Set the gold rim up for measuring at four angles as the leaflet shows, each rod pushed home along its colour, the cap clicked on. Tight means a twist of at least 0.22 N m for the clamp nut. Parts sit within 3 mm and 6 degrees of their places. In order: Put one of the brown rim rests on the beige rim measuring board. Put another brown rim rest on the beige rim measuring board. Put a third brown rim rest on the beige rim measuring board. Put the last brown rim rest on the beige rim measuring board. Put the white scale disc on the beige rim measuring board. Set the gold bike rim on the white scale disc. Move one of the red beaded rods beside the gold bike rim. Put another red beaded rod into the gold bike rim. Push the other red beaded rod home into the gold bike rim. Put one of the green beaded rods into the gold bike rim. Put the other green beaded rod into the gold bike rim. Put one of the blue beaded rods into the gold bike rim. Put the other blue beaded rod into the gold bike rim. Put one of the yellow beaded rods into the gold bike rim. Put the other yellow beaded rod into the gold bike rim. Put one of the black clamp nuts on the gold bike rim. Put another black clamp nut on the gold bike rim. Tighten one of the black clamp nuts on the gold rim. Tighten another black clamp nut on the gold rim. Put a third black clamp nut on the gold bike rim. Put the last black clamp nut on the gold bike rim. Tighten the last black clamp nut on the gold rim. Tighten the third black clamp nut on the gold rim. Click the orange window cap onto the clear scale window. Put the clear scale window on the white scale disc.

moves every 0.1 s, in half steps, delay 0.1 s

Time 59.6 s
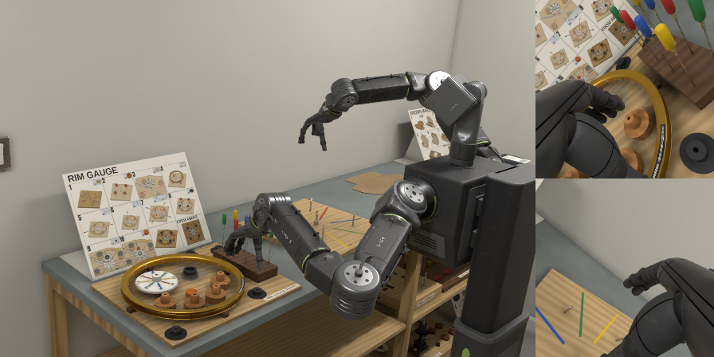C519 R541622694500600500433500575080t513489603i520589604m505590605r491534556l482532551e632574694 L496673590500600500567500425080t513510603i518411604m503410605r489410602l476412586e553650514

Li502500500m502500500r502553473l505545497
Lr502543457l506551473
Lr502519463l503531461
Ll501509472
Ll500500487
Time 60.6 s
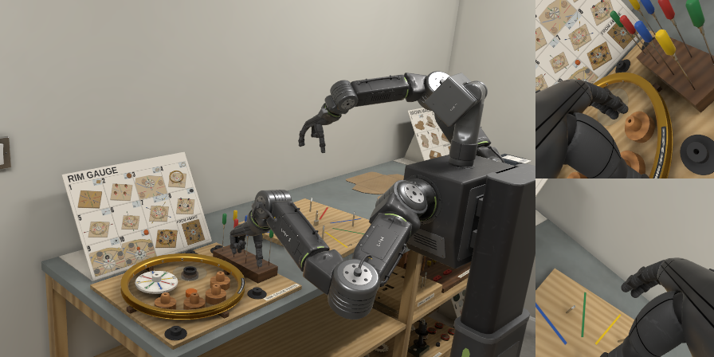C519 R540626693500600500432500573074t513495604i520580605m505583605r492534555l482532550e631575694 L497670591500600500564500423074t513505604i520420605m505417605r491466556l482468550e551649514

R481624469500474500500t500512500i500489500m500488500e464542512 L513418592500548500500t500488500i500511500m500512500
R480626467500472500500t500512500i500495500m500488500e460548514 L516436610501548502500t500488500i500505500m500512500
R486602471499478503500t500505500i500496500m500495500e465548516 L519454624501548502500t500495500i500504500m500505500
R492564480t500504500m500496500e477536513 L521468634501546502500t500496500m500504500
R498528490499494503500t500504500i500497500 L521480638500542500500t500496500i500503500r500500499
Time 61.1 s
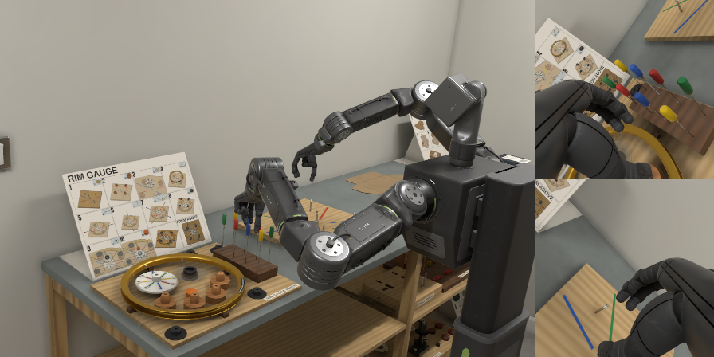C519 R536649687501600500420500561041t513512605i520566605m505566605r492534555l482532550e624584697 L498655608500600500537500407041t513488605i520434605m505434605r491466556l482468550e535637523

R503508497t501516497i499491499m500491498r500501498l500500498 L521490638502540499500t501484497i499509499m500509498r500500498l500500498
Rt500503500i500498500m500498500r500501500l500501500 L517496614502532499500t500497500i500502500m500502500r500500499l500499500
Rt500496500i500502500m500502500r500500501 L512500573t500504500i500498500m500498500r500500501
Rl500500501 Lr500500501l500500501
hold
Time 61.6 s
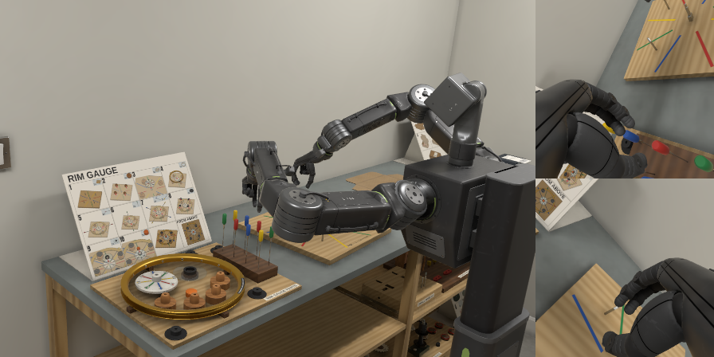C519 R535653686500600500419500558030t513519604i519562605m505562605r492534555l482533550e623586698 L502653632500600499513499401030t513481604i519438605m505438605r492466555l482467550e522620538

Rt500499500 Lt500501500
hold
hold
hold
hold
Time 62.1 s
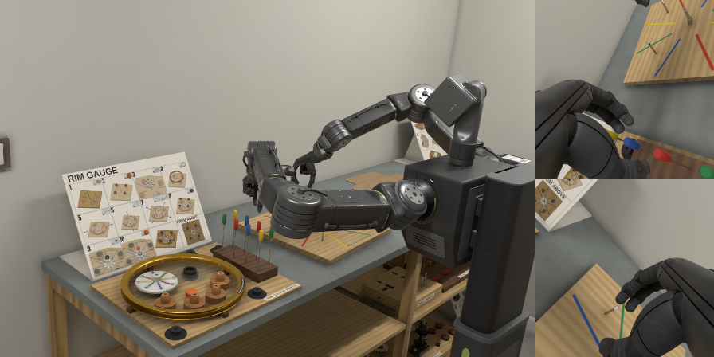C519 R535653686500600500419500558037t513515604i520564605m505564605r492534556l482533550e623586698 L502653633500600500512500401037t513485604i520436605m505436605r492466556l482467550e522619539

R504498500 L506496498
hold
hold
R504498500
hold
R504498500 L503498501
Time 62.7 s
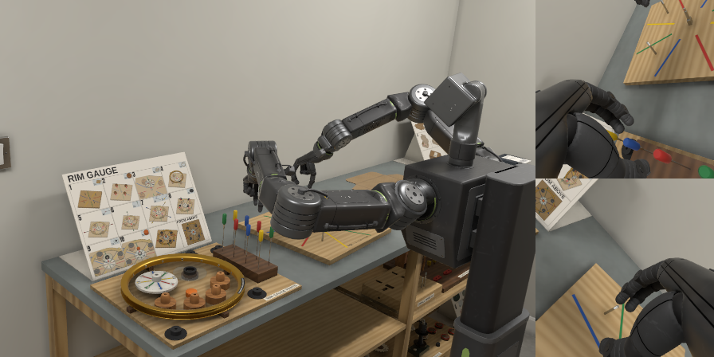C519 R536653686500600500419500558037t513515604i520564605m505564605r492534556l482533550e623586698 L502653633500600500512500401037t513485604i520436605m505436605r492466556l482467550e522620539

hold
B500501501
B501506510
B503515525
B505526541
B506535555
B506542566
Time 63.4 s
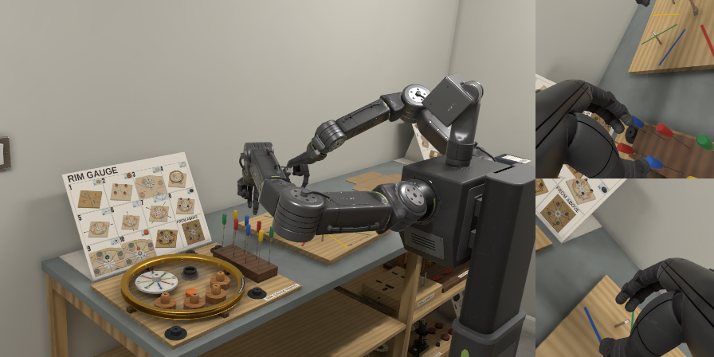C519 R527652678499600499415500553037t513515604i520564605m505564605r492534556l482533550e612586694 L497652623500600499518499402037t513485604i520436605m505436605r492466556l482467550e521619529

B506546572
B506546573
B506544570
B506539563
B505532551
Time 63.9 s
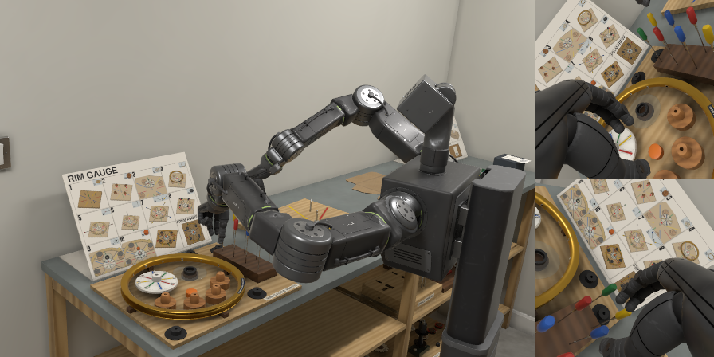C519 R492653633500600500405500531037t513515604i520564605m505564605r492534556l482533550e573586672 L476653572501600500542500409037t513485604i520436605m505436605r492466556l482467550e524620489

B503522536
B502511518
hold
hold
hold
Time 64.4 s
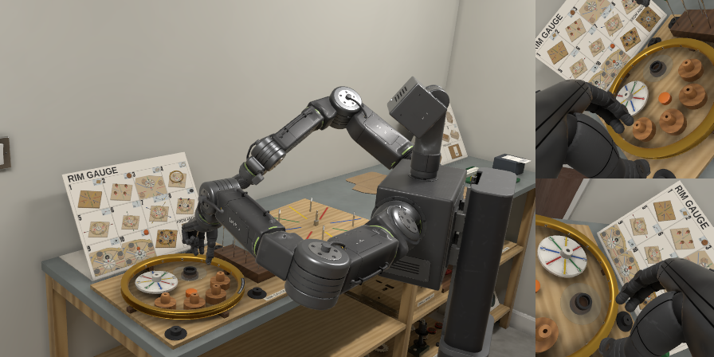C519 R481653612500600500402500520037t513515604i520564605m505564605r492534556l482533550e557586659 L472653549500600500551500414037t513485604i520436605m505436605r492466556l482467550e529619472

hold
hold
hold
hold
hold
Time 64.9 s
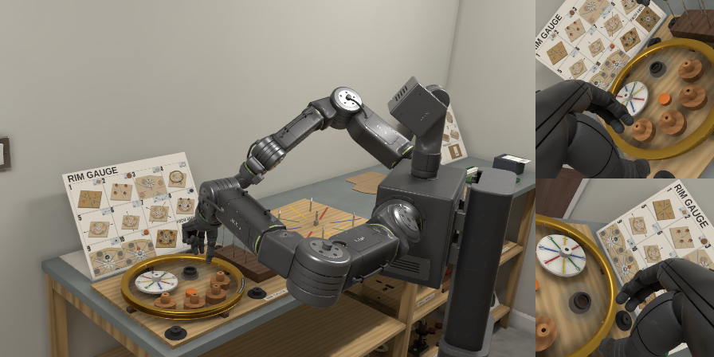C519 R481653612500600500402500521037t513515604i520564605m505564605r492534556l482533550e557586659 L472653550500600500551500414037t513485604i520436605m505436605r492466556l482467550e529619472

hold
hold
hold
R499536487500492500500 L496528521
R497576475500484500500e466558501 L490556545e471474524
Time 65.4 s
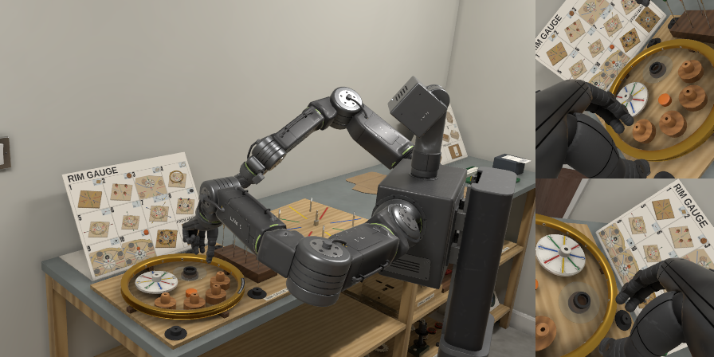C519 R482653612500600500402500521037t513515604i520564605m505564605r492534556l482533550e557586659 L472653550500600500551500414037t513485604i520436605m505436605r492466556l482467550e529619472

R494610464500476500500e454580497 L484582562e457462539
R493622460500474500500e450598498 L480592568e449454550
R494624457500472500500e453602495 L480594568e445452561
R496618458500474500500 L482594568e439450574
R498586468501480502500 L483594569e435450586
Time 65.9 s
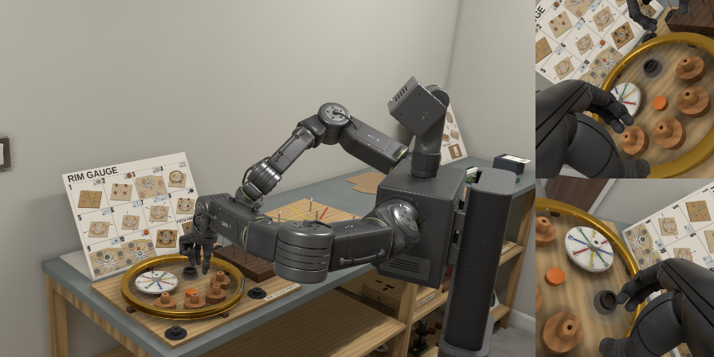C519 R480671606501600501400501507037t513515604i520564605m505564605r492534556l482533550e549599659 L469667561501600500551499414037t513485604i520436605m505436605r492466556l482467550e521613479

R501550482 L483590565e438454592
L489566548
R504504499498498501500 L496538527
hold
hold
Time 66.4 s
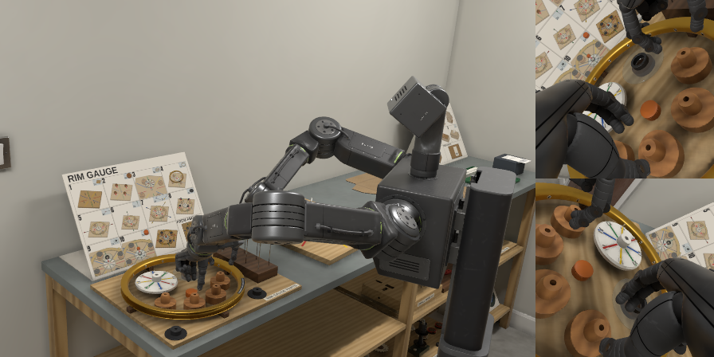C519 R479683602500600501400500498037t513515604i520564605m505564605r492534556l482533550e546607657 L466682572501600500551499414037t513485604i520436605m505436605r492466556l482467550e511605494

L503500501
hold
R501502502 L501502504
R501518502e495530504 L501518502e492498512
R501538502e490552508 L503536501501500502500e486494525
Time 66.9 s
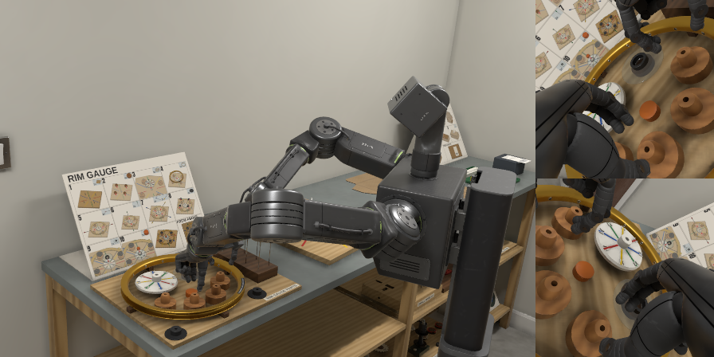C519 R479682602500600500400500498037t513515604i520564605m505564605r492534556l482533550e546608657 L466683572500600500551500414037t513485604i520436605m505436605r492466556l482467550e511605494

R501556502 L503552501e482498531
R501560504 L503556501e480502532
R503544501 L503542501e485508521
R503524501
hold
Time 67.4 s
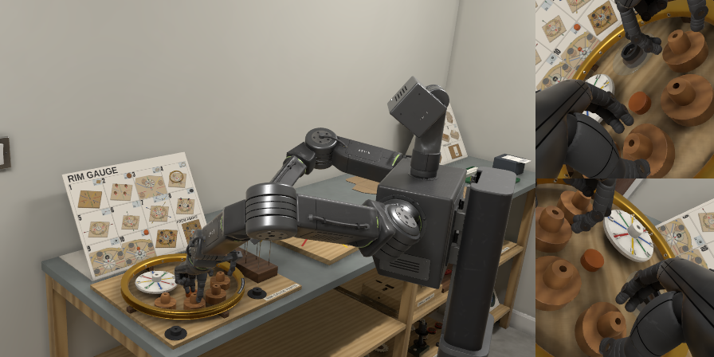C519 R479692602501600500400501498037t513515604i520564605m505564605r492534556l482533550e545616658 L465692572500600500551500414037t513485604i520436605m505436605r492466556l482467550e508605499

hold
hold
hold
Rt500506500i500495500m500495500 Lt500495500i500505500m500505500
Rt500511500i500489500m500489500 Lt500489500i500511500m500511500
Rt500511500i500489500m500488500 Lt500489500i500511500m500511500
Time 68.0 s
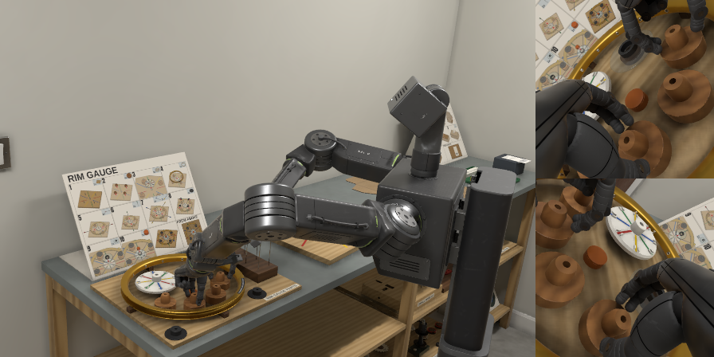C519 R479693602500600500400500498034t513516604i520563605m505563605r492534556l482533550e544617658 L465693572500600500551500414035t513484604i520437605m505437605r492466556l482467550e507605499

Rt500501500i500499500m500499500 Lt500497500i500503500m500503500
Rt500506499i500498499m500499499r500500499l500500499 Lt500496499i500502499m500501499r500500499l500500499
Rt501512496i499495498m500496498r500500497l501500498 Lt501490497i499504498m500503498r500500497l501500498
Rt501516495i499492498m500492497 Lt501487496i499506498m500505498
Ri499492498l501500498 Li499506498m500505498l501500498
